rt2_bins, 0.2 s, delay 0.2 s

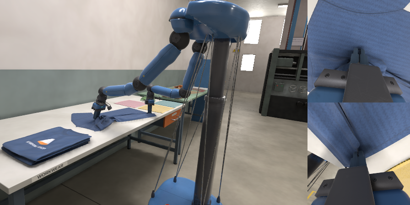R 473 -215 822, -4 3 -100, 76 -65 -5, 3. L 704 218 828, 34 0 -94, -5 -100 -2, 7. Base. Camera -322 1260 1266, 45 -87 -20, -88 -47 7

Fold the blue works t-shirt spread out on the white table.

0 126 128 133 128 128 128 249 125 127 136 128 128 128 241 128 128 128
